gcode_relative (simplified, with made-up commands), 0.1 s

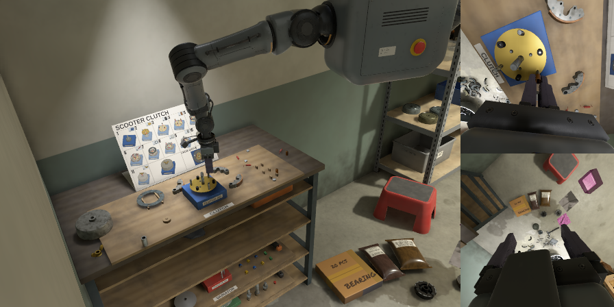R 453 -485 361, 0 0 -100, 0 -100 0, 94. L 248 534 116, 0 1 -100, 99 -15 0, 11. Base. Camera -985 657 899, 85 -15 -50, -21 -98 -7

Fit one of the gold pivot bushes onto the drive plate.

T2 G91 G1 X0.1 Y0.0 Z-2.1 A0.0 B0.0 C0.0 S0.3
